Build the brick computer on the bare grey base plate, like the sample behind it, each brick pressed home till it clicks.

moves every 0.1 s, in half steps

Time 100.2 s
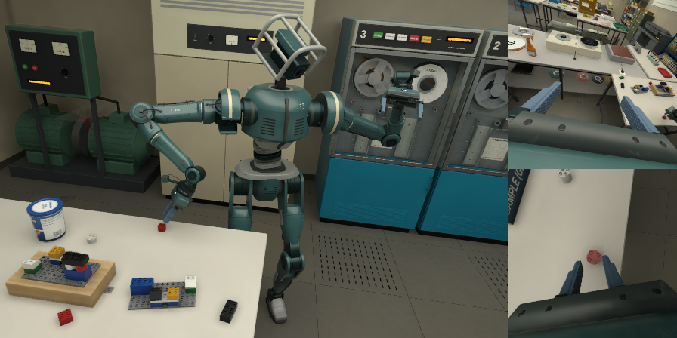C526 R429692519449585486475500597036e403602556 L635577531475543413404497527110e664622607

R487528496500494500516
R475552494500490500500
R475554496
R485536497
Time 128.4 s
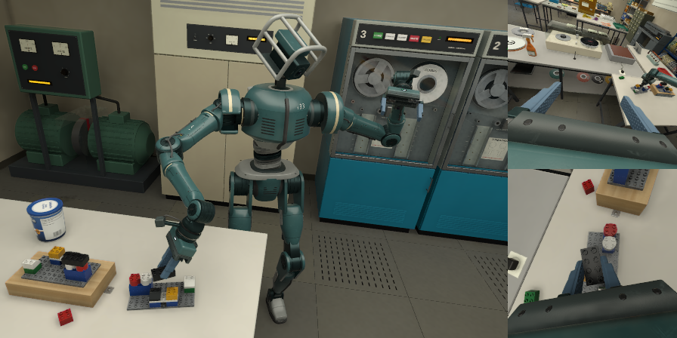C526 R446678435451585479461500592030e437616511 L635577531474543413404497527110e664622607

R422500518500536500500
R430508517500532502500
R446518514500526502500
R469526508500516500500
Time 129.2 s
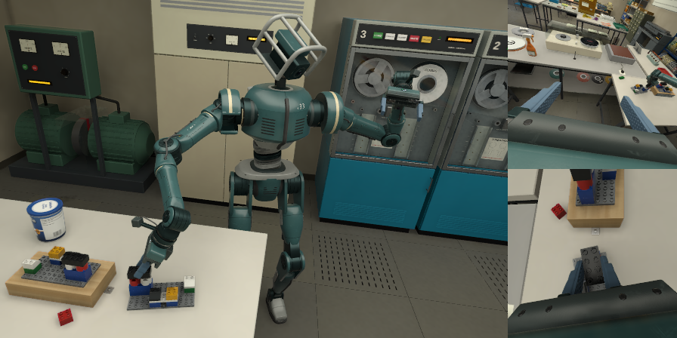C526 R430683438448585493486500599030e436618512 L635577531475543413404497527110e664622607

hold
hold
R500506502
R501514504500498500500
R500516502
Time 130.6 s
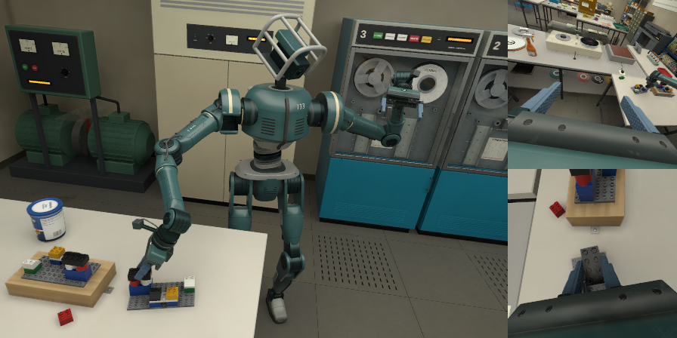C526 R430686439447585492486500599030e436619512 L635577531474543413404497527110e664622607

R496534503501498496500
R496540503
R496540503
R496526503
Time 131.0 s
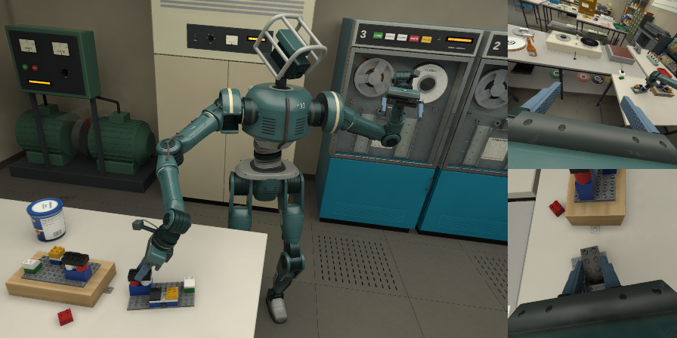C526 R430686439448585492485501599030e437620512 L636577532474542413404497527110e664622607

R496512503502500500500
R496508503
hold
hold
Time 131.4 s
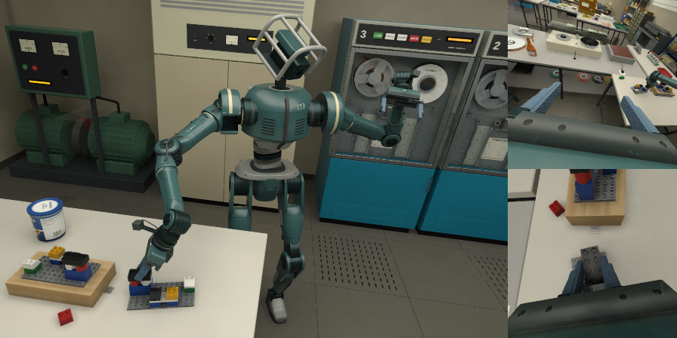C526 R430686439448585492485500599030e436620512 L635577531474543413404497527110e664622607

hold
R496508503500500500522
hold
hold
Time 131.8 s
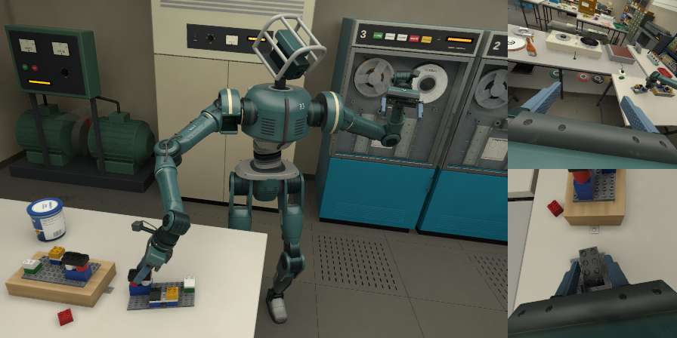C526 R429688439448585492486500599050e436620513 L635577531475543413404497527110e664622607

hold
R502494500
R502472500
R502444500
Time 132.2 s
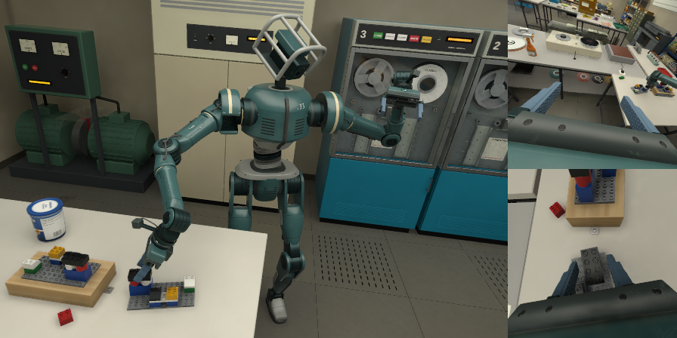C526 R429683439448585492485500599052e436619513 L635577531475543413404497527110e664622607

R504420501
R511414502
R519430503
R527456503
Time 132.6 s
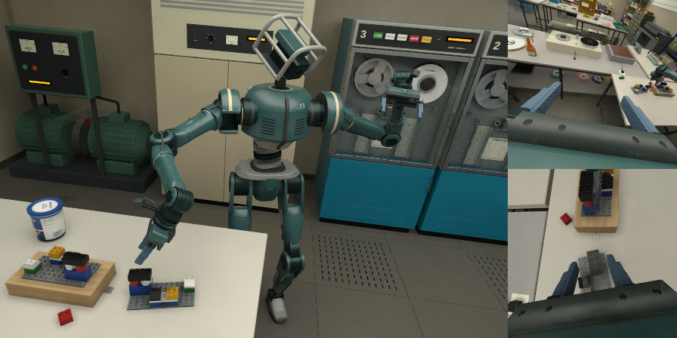C526 R432668440448585492485501599052e432613513 L635577531475543413404497527110e664622607

R521480502502500500500
hold
hold
hold
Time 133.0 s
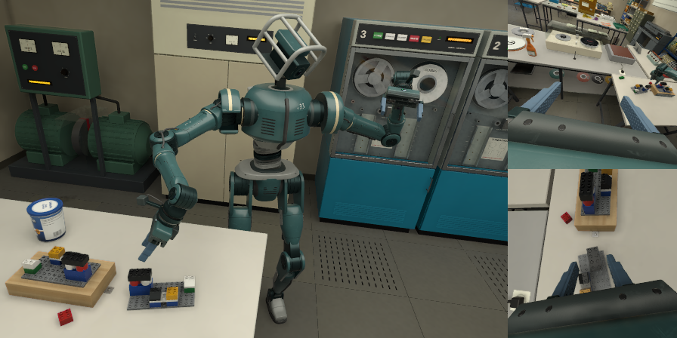C526 R434666440448585492485500599052e433612513 L635577531475543413404497527110e664622607

hold
hold
hold
hold
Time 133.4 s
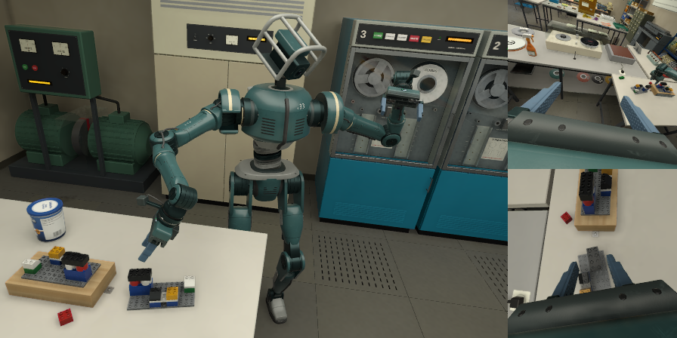C526 R434666440448585492485500599052e433612513 L635577531475543413404497527110e664622607

hold
hold
hold
hold
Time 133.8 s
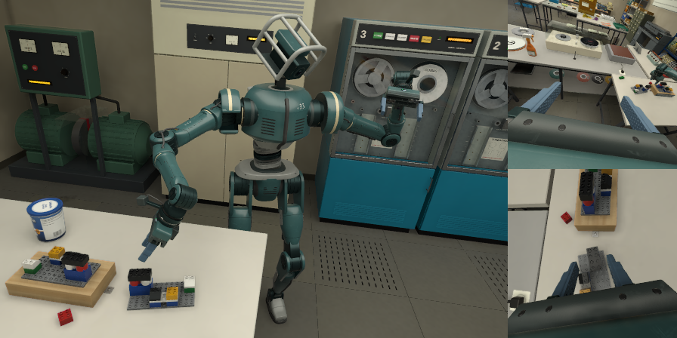C526 R434666440448585492485500599052e433612513 L635577531475543413404497527110e664622607

done
